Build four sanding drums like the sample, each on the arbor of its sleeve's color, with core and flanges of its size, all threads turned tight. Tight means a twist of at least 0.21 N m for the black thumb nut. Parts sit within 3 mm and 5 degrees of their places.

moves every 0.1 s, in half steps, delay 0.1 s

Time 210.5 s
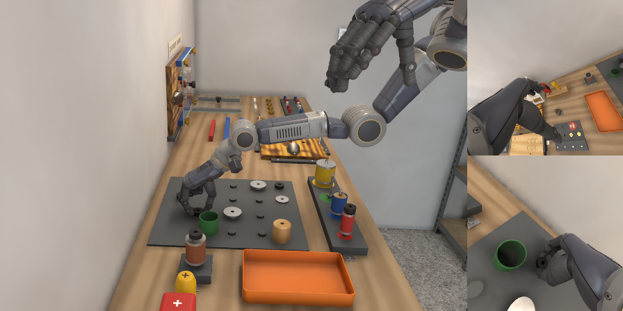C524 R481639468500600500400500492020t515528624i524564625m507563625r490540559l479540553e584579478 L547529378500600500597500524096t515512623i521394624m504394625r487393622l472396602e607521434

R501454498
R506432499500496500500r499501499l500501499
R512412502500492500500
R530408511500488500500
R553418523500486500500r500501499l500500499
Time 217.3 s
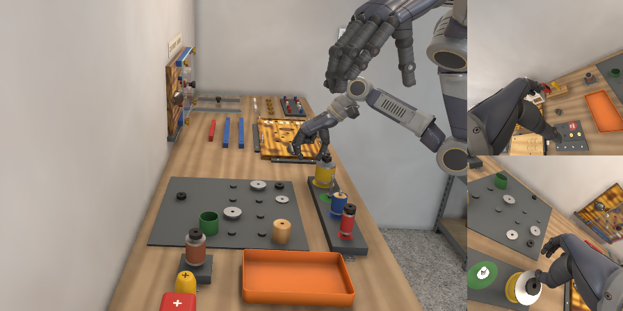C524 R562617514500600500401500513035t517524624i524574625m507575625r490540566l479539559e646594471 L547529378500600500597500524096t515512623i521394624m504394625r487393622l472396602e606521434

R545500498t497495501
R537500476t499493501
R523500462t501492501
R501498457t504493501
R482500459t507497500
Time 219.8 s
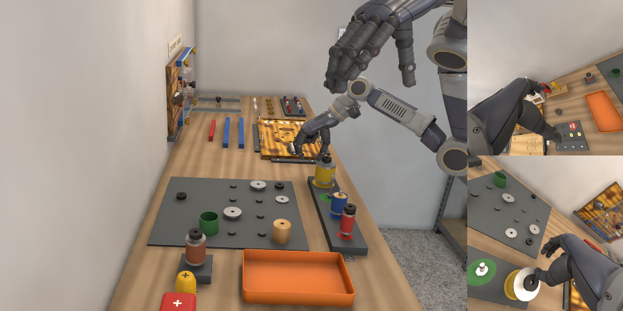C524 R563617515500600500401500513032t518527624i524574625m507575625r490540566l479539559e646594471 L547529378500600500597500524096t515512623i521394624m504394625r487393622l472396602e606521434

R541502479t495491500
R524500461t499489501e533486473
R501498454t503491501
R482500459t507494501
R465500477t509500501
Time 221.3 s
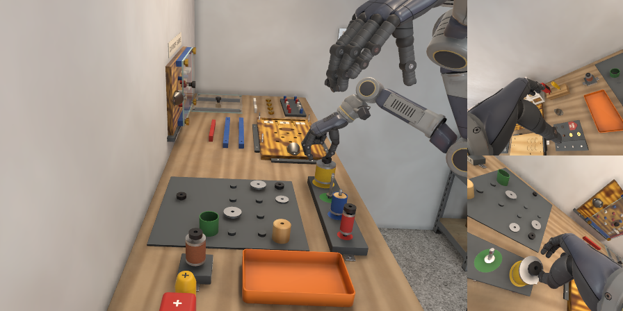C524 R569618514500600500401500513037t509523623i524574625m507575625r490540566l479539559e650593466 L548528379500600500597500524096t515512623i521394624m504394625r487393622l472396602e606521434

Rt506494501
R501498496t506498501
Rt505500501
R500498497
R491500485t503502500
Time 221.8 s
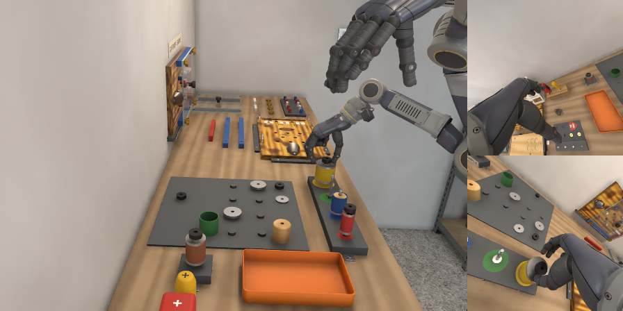C524 R570618511500600500401500513045t515514625i524574625m507575625r490540566l479539559e653591465 L547529378500600500597500524096t515512623i521394624m504394625r487393622l472396602e606521434

R480500474t502503500
R468500479t502506499
R460500496t502508499
R465500518t501510499
R479498535t498509499
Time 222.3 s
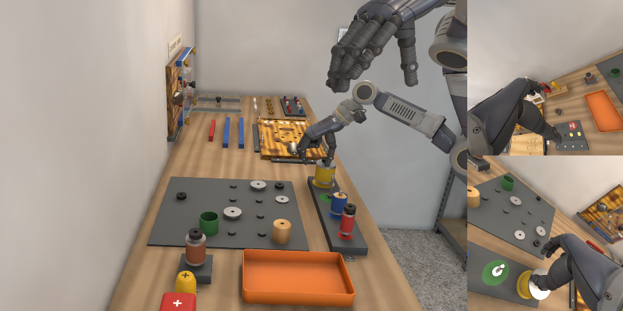C524 R563618508500600500401500513045t519514625i524574625m507575625r490540566l479539559e651593468 L548529378500600500597500524096t515512623i521394624m504394625r487393622l472396602e606521434

R503498544t496507499
R524500540500498500500t495503500
R541500526500484500500t496499500
R551500508500468500500t496495501
R549496478500462500500t498495501
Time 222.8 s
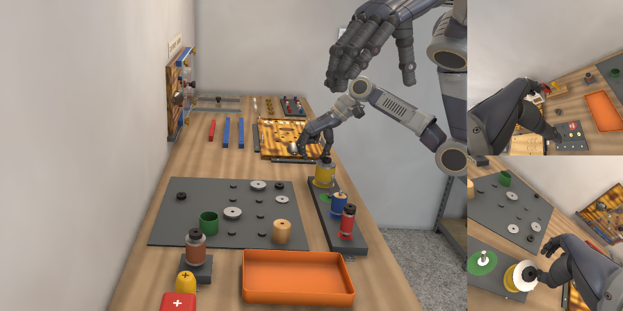C524 R566618517500600500400500504035t515524624i524574625m507575625r490540566l479539559e645594470 L547528379500600500597500524096t515512623i521394624m504394625r487393622l472396602e606521434

R543496457500458500500t499495501
R524498468500442500500t501498500
R509498489500424500500
R500498500500416500500
R499500502500420500500
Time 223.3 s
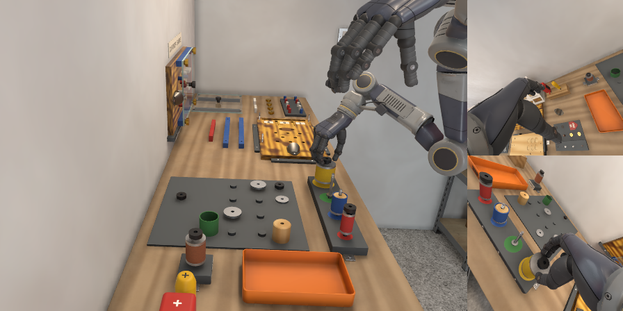C524 R574618510500600500413500451040t514519624i524574625m507575625r490540566l479539559e642595471 L548528378500600500597500524096t515512623i521394624m504394625r487393622l472396602e606521434

R502498501500450500500
R503496500498482499500
hold
hold
Rt501504500i500497500m500496500
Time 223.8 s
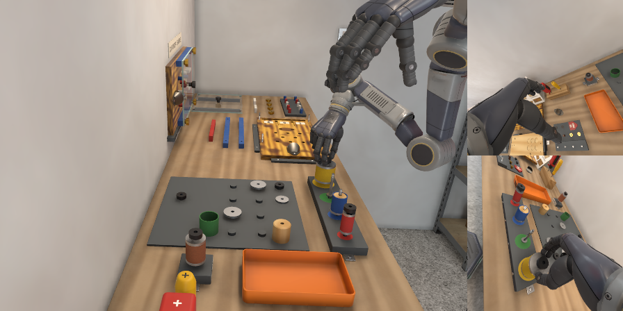C524 R573618511500600500432500427040t514519624i524574625m507575625r490540566l479539559e632596479 L548528378500600500597500524096t515512623i521394624m504394625r487393622l472396602e606521434

Rt501512500i500489500m500488500
Ri500489500
Rt500511500i500489500m500489500
Rt500503499i499500500m499498499
Rt501513495i498496498m499494496r500500498l500500498
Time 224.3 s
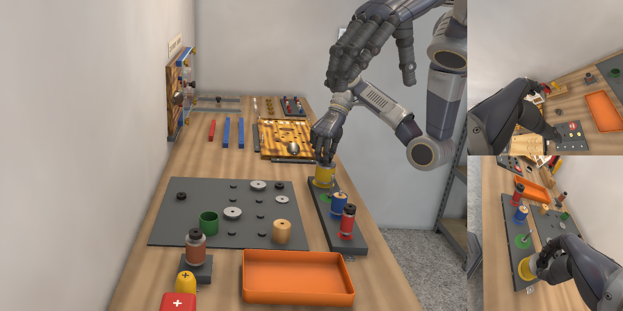C524 R573618511500600500432500427022t515528625i525565626m507565626r490540566l479539559e632596479 L547529378500600500597500524096t515512623i521394624m504394625r487393622l472396602e606521434

Rt502523491i498491496m499490494r500500497
Rt502524491i499490496m500489495l501500497
Rt502524491i499488496m500487495r500500497
Rr500500497l501501498
Rm499487495l500500498
Ri498489497r500500497l500500498
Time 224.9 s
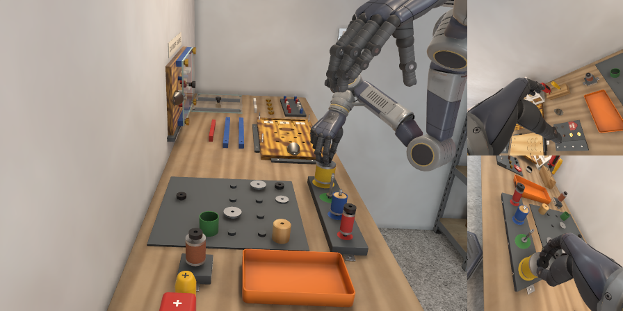C524 R573618511500600500431500427020t516530624i524564625m507565625r490540562l479540556e632596479 L547528378500600500597500524096t515512623i521394624m504394625r487393622l472396602e606521434

hold
Rr500501497l500501498
R501498498502508501500
R501500498502542501500
R503500497500578500500t501524492r500501498l500501499
R503498497500596500500e582484435
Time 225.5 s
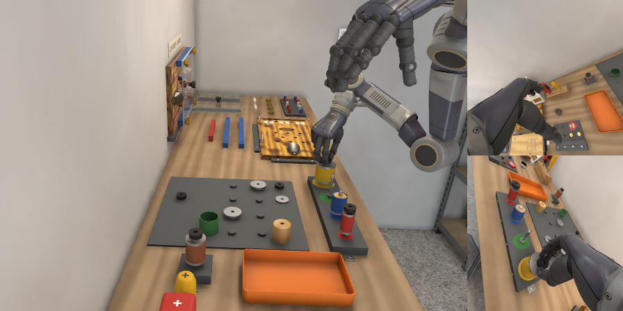C524 R573618511500600500422500437019t516530624i524564625m506565625r490541558l479541552e635596476 L547528378500600500597500524096t515512623i521394624m504394625r487393622l472396602e606521434

R501500498500598500500
R503500500502600501500t502524491r499502499l500501499
R503500500502600501500
R503500500500598500500e545472457
R503500500500594500500
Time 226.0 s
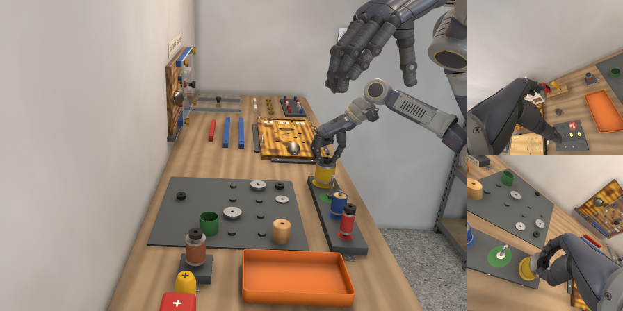C524 R573618510500600500403500523019t513530624i524564625m506565625r490543556l478542551e656589461 L547529378500600500597500524096t515512623i521394624m504394625r487393622l472396602e606521434

R503500500500594500500
R502500501500596500500t507523492m499485494
R503500503501598498500
R504498501501600498500t510523492
R504498501500602500500
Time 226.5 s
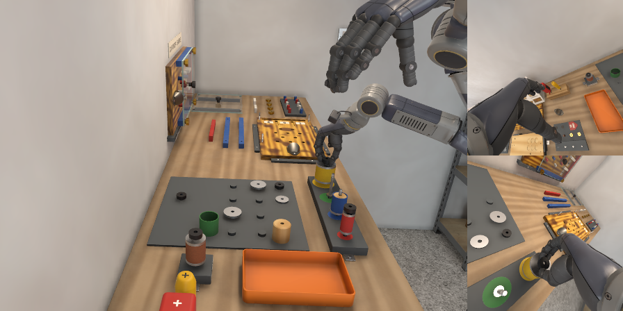C524 R573618510500600499457501590018t509531623i525563625m506566625r490543556l478542551e655589459 L547529378500600500597500524096t515512623i521394624m504394625r487393622l472396602e606521434

R504498501500598500500t512522492m499484494
R506498502501568498500
R509498502501530498500t514523492m500483493
Rt515524491m500484493
hold
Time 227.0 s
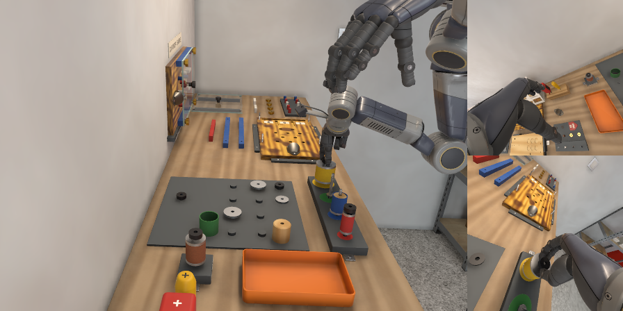C524 R572618510500600501522499598017t508531623i525561624m506566625r490543556l478542551e640596477 L547529378500600500597500524096t515512623i521394624m504394625r487393622l472396602e607521434

R508498499497502500500t517524491
hold
Re497500495
Rt518524491i496492497
Re497500487
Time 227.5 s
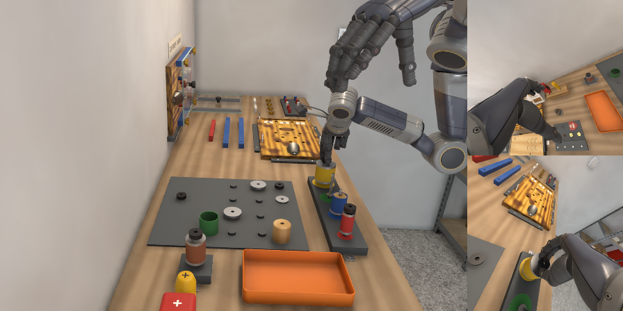C524 R572618510500600501522499598018t509531623i525561624m506566625r490543556l478542551e640596476 L547529378500600500597500524096t515512623i521394624m504394625r487393622l472396602e607521434

Re497498482
Re496498479
Re495498475
Rt517525490i497490496e494496467
Re493492455
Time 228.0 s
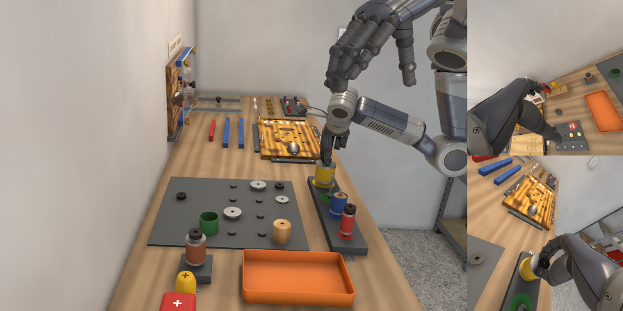C524 R572618510500600500522500598019t511530623i525562624m506566625r490543556l478542551e639595470 L547529378500600500597500524096t515512623i521394624m504394625r487393622l472396602e607521434

Re490488446
Rt508513497i498495499m500492497e490490458
R507496501t499500500i499500500m500500501
Rt499498500i500501500m500502500e498504512
R507496501t499498500i500503500m500502500
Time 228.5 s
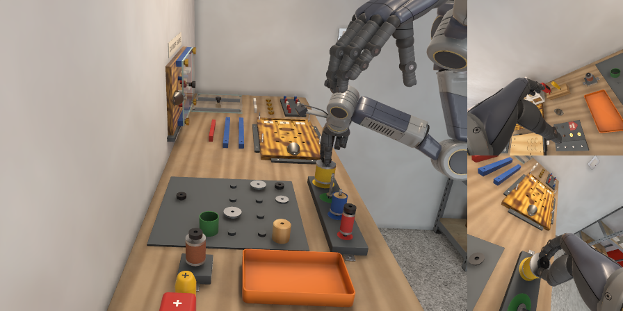C524 R572618510500600500522500598020t512529624i525563625m506567626r490543556l478542551e637593461 L547529378500600500597500524096t515512623i521394624m504394625r487393622l472396602e607521434

R506484499t500498500i500503500m500504500e497506529
R501464498t501493500i500508500m500508500r500499502l500499501e492514576
R504464498t502491500i499508500m500506499r501496504l501498505e496514597
R508484499t503493500r500499505l500499503e500506560
Rt502498500r500499503l501498505
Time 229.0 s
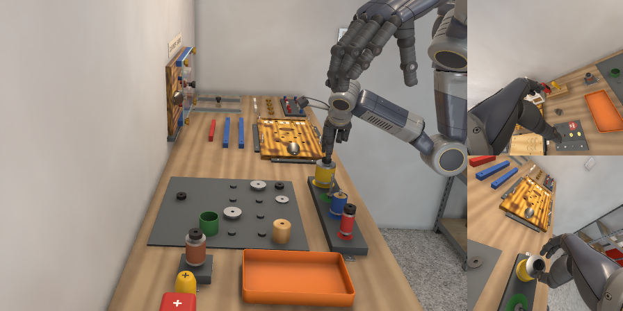C524 R573612510500600501523499597036t513521624i525571625m506574626r490542558l478541552e637596475 L547528378500600500597500524096t515512623i521394624m504394625r487393622l472396602e607521434

Rr500501505l500500503
hold
Rl500500502
Ri500501500r500499501
Rt500496501i499505502m500496498r500499501
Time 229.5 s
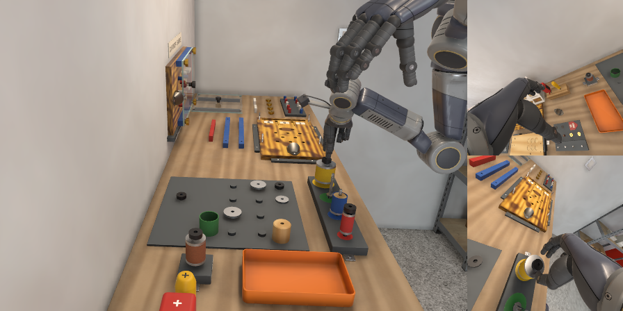C524 R573612510500600500523500597040t514519624i524574625m506575625r490541564l478540558e637596477 L547529378500600500597500524096t515512623i521394624m504394625r487393622l472396602e606521434

Rt501487502i497515503m499481487l501500501
Rt501477501i494523501m499473471r500500501
Rt501474498i493524497m500475457l501499501
Ri494516496m501487468r500500501
Ri498508497m501497481
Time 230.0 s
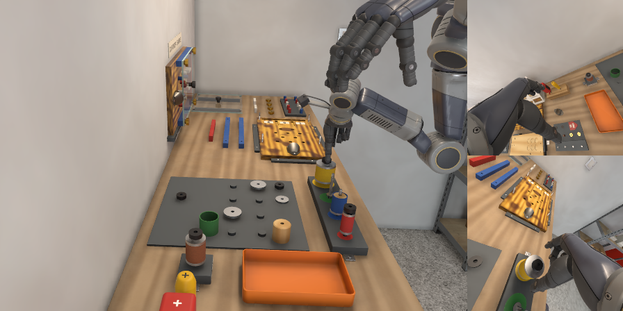C524 R573612510500600500523500597064t515494625i517601626m505544587r490540566l479539559e637596477 L547529378500600500597500524096t515512623i521394624m504394625r487393622l472396602e606521434

Rt500496499i499503499m501500492
hold
Ri499502499
Rt499504501i499496501
Rt500512501i500488501
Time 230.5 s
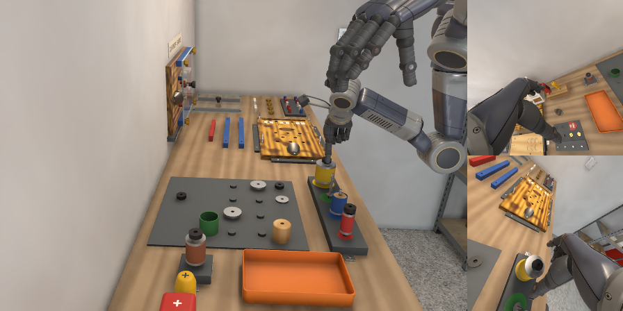C524 R573612510500600500523500597071t515488623i515604624m506543574r490540566l479539560e637596477 L547529378500600500597500524096t515512623i521394624m504394625r487393622l472396602e606521434

R501498498t500512501i500488500
Rt500512499i500491498
Rt500510494i500490488
R504500498t500512487i501488483
Rt501511484i501491485e501500508
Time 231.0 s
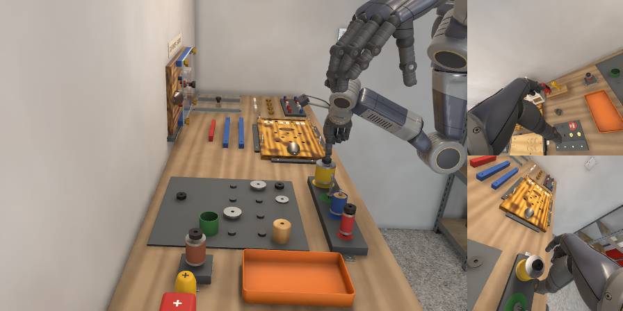C524 R573612510500600500523500597041t515507621i515584619m506543574r490540566l479539560e636596476 L547529378500600500597500524096t515512623i521394624m504394625r487393622l472396602e606521434

Rt500504491i500497493
Rt499501497i499501500
Rt500505498i501496498m500500499r500500499l500500499
Rt500502497i500499499m499500500r499500500l500501500
R504500498500498500500t500504499i501495498m500500499r500500499l500500499
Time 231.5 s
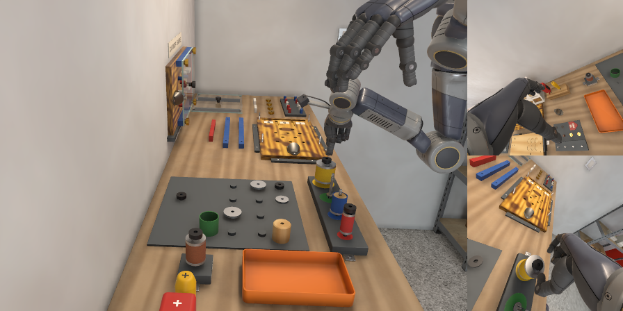C524 R573612510500600500523500597028t516516608i516576607m506543574r490540566l479539559e637596477 L547529378500600500597500524096t515512623i521394624m504394625r487393622l472396602e606521434

Rt500499499i499502501m500500501r500500501l500500501e500500500
R501500498500494500500
R497502497498490499500
R495502496497486497500i500501500
R494502498495482496500e501500514
